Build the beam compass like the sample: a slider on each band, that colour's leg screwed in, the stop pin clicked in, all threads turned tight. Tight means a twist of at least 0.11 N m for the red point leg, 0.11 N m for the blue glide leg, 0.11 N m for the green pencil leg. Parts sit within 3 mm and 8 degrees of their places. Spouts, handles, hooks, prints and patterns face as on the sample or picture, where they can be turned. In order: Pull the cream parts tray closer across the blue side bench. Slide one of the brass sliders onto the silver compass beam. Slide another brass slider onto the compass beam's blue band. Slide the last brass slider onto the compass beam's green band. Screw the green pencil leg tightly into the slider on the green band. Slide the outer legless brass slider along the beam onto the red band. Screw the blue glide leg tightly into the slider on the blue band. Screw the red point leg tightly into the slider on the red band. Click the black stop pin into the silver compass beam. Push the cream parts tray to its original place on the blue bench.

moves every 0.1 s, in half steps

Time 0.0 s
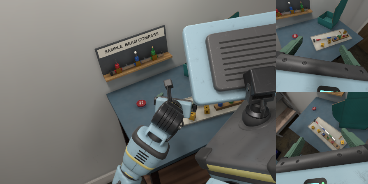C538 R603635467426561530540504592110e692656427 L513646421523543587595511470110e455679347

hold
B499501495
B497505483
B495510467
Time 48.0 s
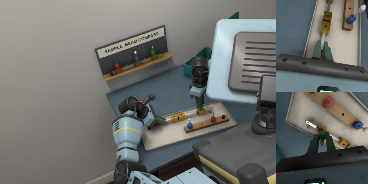C538 R541706469500600500446500416021e615651450 L498716460567573514521500402007e460691376

R500516500
R502514501
R500510500
R500506500
hold
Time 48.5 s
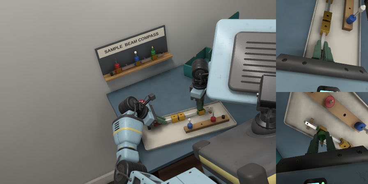C538 R541709469500600500446500416021e615652450 L498716460566573514521501402007e460691376

hold
R500506500500544500500e500494500
R502506501500588500500
R502506501500604500500
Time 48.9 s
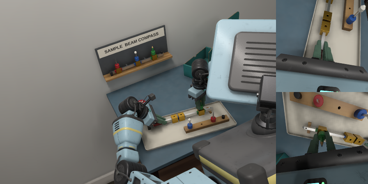C538 R541709469500600500417500444021e615651450 L498716460567573514521501402007e460691376

R502506501500606500500
R503506500500606500500
R503506500500606500500
R503506500500606500500
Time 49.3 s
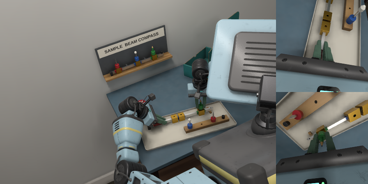C538 R541709469500600500402500520021e615651450 L498716460566573514521501402007e460691376

R503506500500606500500
R503506500500604500500e503492500
R501506498500606500500
R502506497500606500500
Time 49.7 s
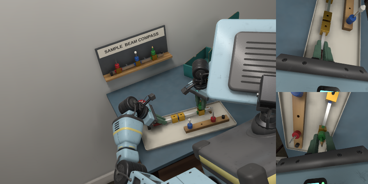C538 R541709469500600500444500583021e616650450 L498716460566573514521501402007e460691376

R502506497500606500500
R502506497499606502500
R501506498497604500500
R500506497497604500500
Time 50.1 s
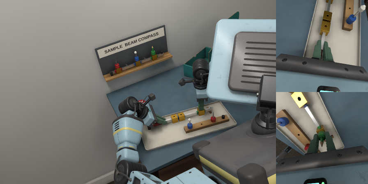C538 R542709469500600500519500598021e616651450 L498716460566573514521501402007e460691376

R500506497498606499500
R500506497500606500500
R500506497499606502500e499498502
R500506497499606502500
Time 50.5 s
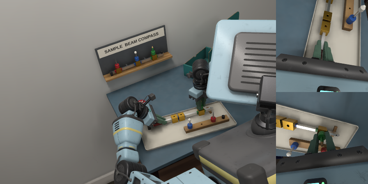C538 R541709469500600500583500556021e616650450 L498716460567573514521500402007e460691376

R498506496499604502500
R497506498499604502500
R498506499499606502500
R498506499499606502500
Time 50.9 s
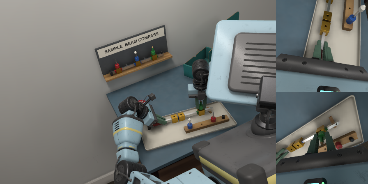C538 R541709468500600500598500481021e616650450 L498716460566573514520501402007e460691376

R497506500499606502500e498494499
R497506500499606502500
R497506500499606502500
R497506500499606502500
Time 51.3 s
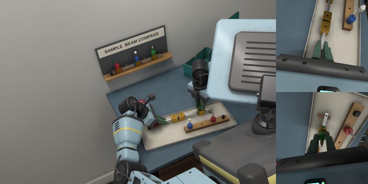C538 R541709469500600500556500417021e615649450 L498716460567573514521501402007e461691376

R499506502499598502500
R499506502500562500500
hold
hold
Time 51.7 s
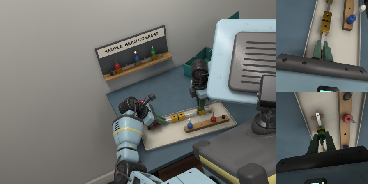C538 R541709469500600500522500403021e615649450 L498716460566573514521501402007e460691376

hold
R500506500502456501510
R500506500502410501508
R500504500500394500500
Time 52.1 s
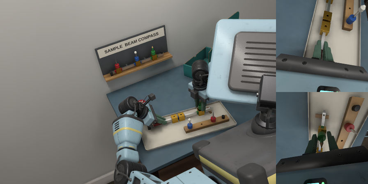C538 R541710469500600500561500421029e615650450 L498716460567573514520500402007e460691376

R500498500500392500500
R500498500500392500500e500496500
R500500500501392498500
R500500500501392498500
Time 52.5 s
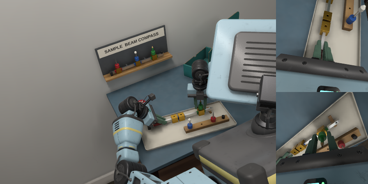C538 R541709469500600500599500490029e615650450 L498716460567573514520500402007e460691376

R500500500500392500500
R500500500500394500500
R500500500500392500500
R500500500500392500500
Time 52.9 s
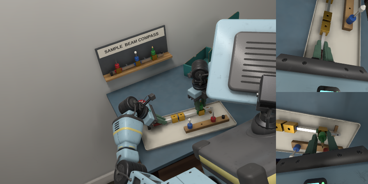C538 R541709469500600499576500565029e615651450 L498716460567573514520501402007e460691376

R502500501500394500500
R503498500500392500500
R501498498501392498500e500494500
R500500500501392498500
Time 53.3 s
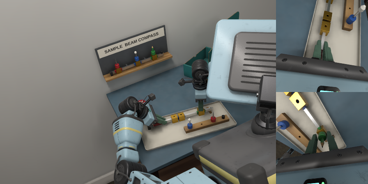C538 R541709469501600500506500600029e615651450 L498716460567573514520500402007e460691376

R500500500500392500500
R500500500500392500500
R500500500500394500500
R500500500500392500500
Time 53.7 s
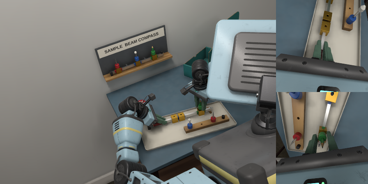C538 R541709469500600500432500573029e615651450 L498716460566573514520501402007e460691376

R500500500500392500500
R500500500501394498500
R500500500501392498500e501492498
R500500500500390500500 Le506502502
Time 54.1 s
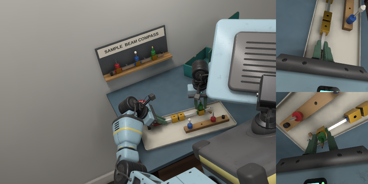C538 R541709469500600500400500500029e615651450 L498716460566573514520501402007e460691376

R502498501500392500500
R502500501501394498500
R500498500501394498500
R500500500501392498500
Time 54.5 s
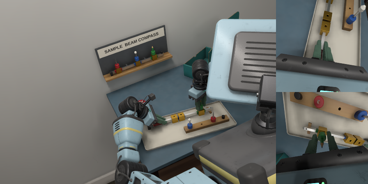C538 R541709469500600501430500428029e616651450 L498716460567573514521501402007e461692376

R500500500500406500491
R500502500500482500500
R500502500500562500500
R500502500500600500497
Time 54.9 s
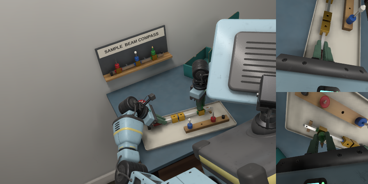C538 R541709469500600501427501431021e616652450 L498716460566573514521501402007e461692376

R500502500499608502500e500494500
R500502500499608502500
R500502500500608500500
R500502500500606500500
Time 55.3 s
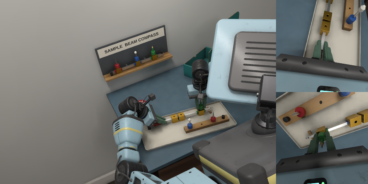C538 R541709469501600500400500505021e615651450 L498716460567573514520501402007e461691376

R502502501499608502500
R502502501499608502500
R502502501500608500500
R500502500500608500500e500494500
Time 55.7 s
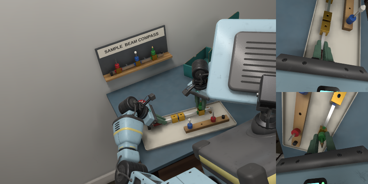C538 R541709469500600500435500576021e615652450 L498716460567573514520500402007e461692376

R501502498500608500500
R501502498499608502500
R500502500499608502500
R500502500500608500500
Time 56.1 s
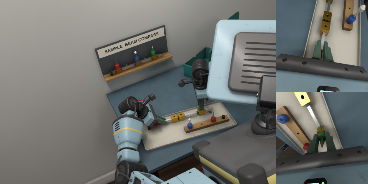C538 R541709469500600499510501599021e616651450 L498716460567573514520500402007e461692376

R500502500500606500500
R501502498500608500500e503494500
R501502498499608502500
R500502500499608502500
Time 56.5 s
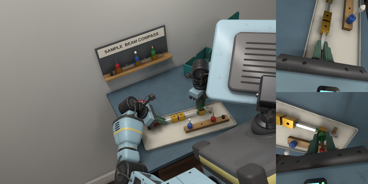C538 R541709469500600499579501561021e616650450 L498716460567573514520500402007e461692376

R500502500500608500500
R500502500500606500500
R500502500500608500500
R500502500500608500500e501492498
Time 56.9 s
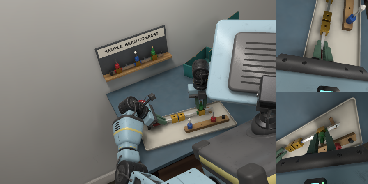C538 R541709469500600500599500484021e616650450 L498716460567573514520500402007e461692376

R500502500500608500500
R500502500499606502500
R500502500499606502500
R500502500500608500500
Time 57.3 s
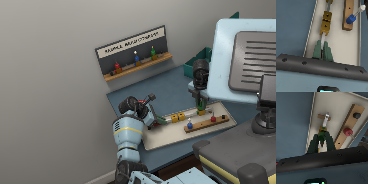C538 R542709469499600500557500418021e616649450 L498716460567573514520500402007e461691376

R498502499500600500500
R498502499500564500500
hold
hold
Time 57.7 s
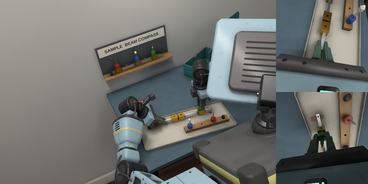C538 R541709469500600500522500402021e616649450 L498716460567573514520500402007e461691376

hold
R500500500500454500508
R500500500500408500500
R500500500501394498500
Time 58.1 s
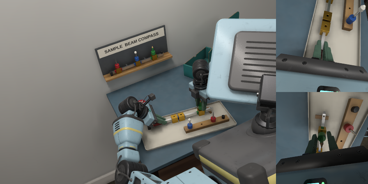C538 R541709469500600500561500421029e616650450 L498716460567573514520500402007e461691376

R500500500501392498500e500498500
R500500500500392500500
R499500502500392500500
R499498502500392500500
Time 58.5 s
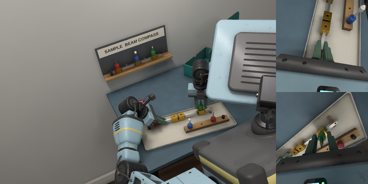C538 R541709469500600500599500489029e616650450 L498716460567573514520500402007e461692376

R500500500500392500500
R500500500500390500500
R500500500500392500500e500498500
R500500500500392500500
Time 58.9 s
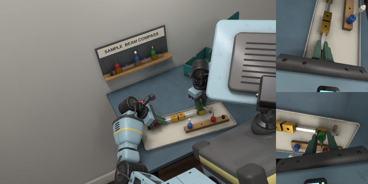C538 R541709469500600499576501565029e616651450 L498716460567573514520500402007e461692376

R500500500503392500500
R500500500503392500500
R500500500500392500500
R500500500498394499500
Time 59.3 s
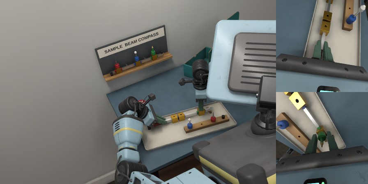C538 R541709469500600500505500600029e616651450 L498716460567573514520501402007e461692376

R500500500500392500500e497498500
R500500500500392500500
R501500498501394498500
R501500498501392498500
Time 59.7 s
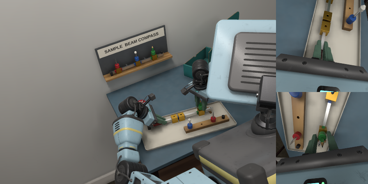C538 R541709469500600500431500573029e616651450 L498716460567573514520500402007e461692376

R500500500500392500500
R500500503500392500500
R500500500501392498500
R500500500501392498500e497496500
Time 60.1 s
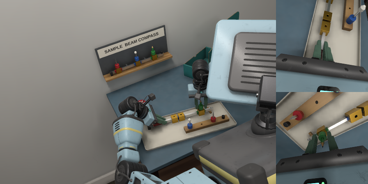C538 R541709469500600500400500500029e616652450 L498716460567573514520500402007e461692376

R500500500500392500500
R500500500500392500500
R500500500500394500500
R500500500501392498500
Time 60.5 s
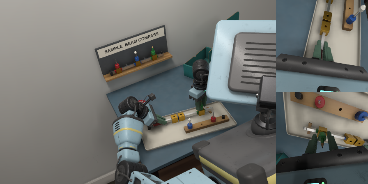C538 R541709469500600500431500427029e616652450 L498716460567573514520501402007e461692376

R500500500501406498490
R500500500500482500500
R500500500500562500500e501492498
R500500500500600500500
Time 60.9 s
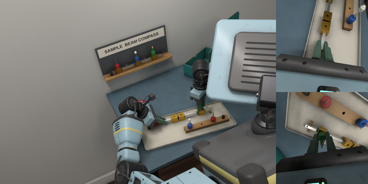C538 R542709469500600501429501430021e616652450 L498716460566573514520501402007e461692376

R500500500499610502500
R500500500499610502497
R500500500500606500500
R500500500500608500500
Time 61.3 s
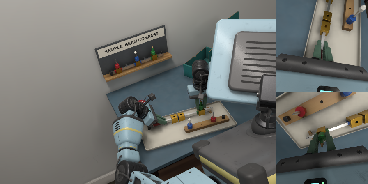C538 R541709469501600500400501504021e616652450 L498716460567573514521501402007e461691376

R500500500499608502500e503494500
R500500500499608502500
R500500500500606500500
R500500500500608500500
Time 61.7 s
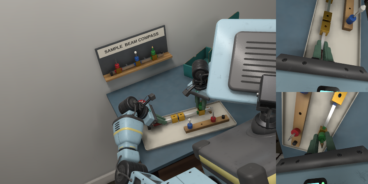C538 R541709469500600500434500575021e615651450 L498716460567573514521501402007e461691376

R500500500500608500500
R501500498499608502500
R501500498499606502500
R500500500500608500500e500496500
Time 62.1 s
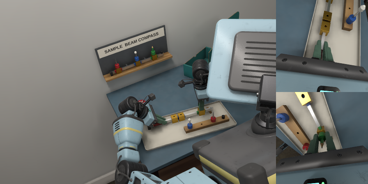C538 R541709469500600499509501600021e616651450 L498716460567573514520500402007e461691376

R500500500500610500500
R500500500500608500500
R500500500500608500500
R500500500500606500500e500496500
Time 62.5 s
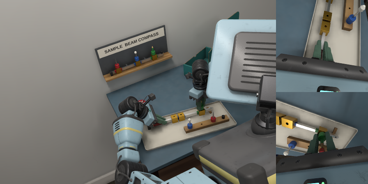C538 R541709469500600500579500562021e616651450 L498716460567573514520500402007e461692376

R501500498499608502500
R501500498499608502500
R500500500500608500500
R498500499500608500500e498492499
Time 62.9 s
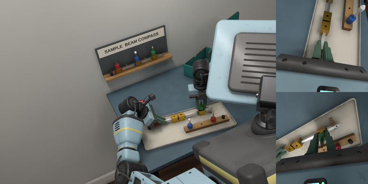C538 R542709469500600500599500486021e616651450 L498716460567573514520500402007e461692376

R498500499500608500500
R500500500500606500500
R500500500499608502500
R500500500499608502500
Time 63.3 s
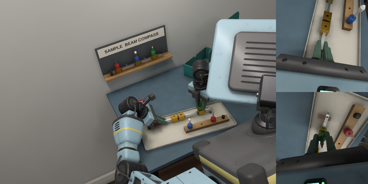C538 R541710469499600500558500418021e616650450 L498716460567573514520500402007e461691376

R500500500500600500500
R500500500500562500500
hold
hold
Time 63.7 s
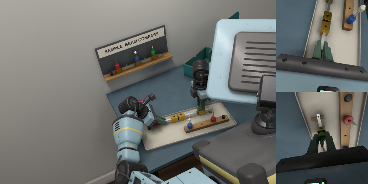C538 R541710469500600500524500403021e616650450 L498716460567573514520500402007e461692376

R500500500500500500500
hold
R500500500500492500508
R500500500500454500500
R500500500500416500500e500496500
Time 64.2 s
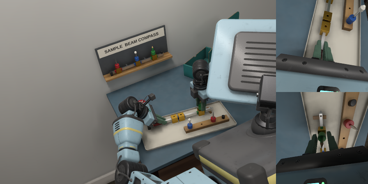C538 R541710469499600500545500411029e616650450 L498716460567573514520500402007e461692376

R500500500501396498500
R500500500501392498500
R500500500500392500500
R500500500500392500500
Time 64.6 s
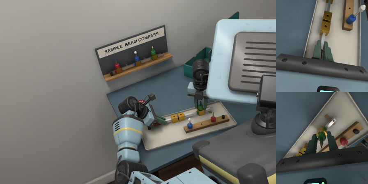C538 R541709469499600500595501470029e616650450 L498716460567573514520500402007e461692376

R500500500501392498500
R500500500501392498500
R500500500500394500500
R500500500500392500500
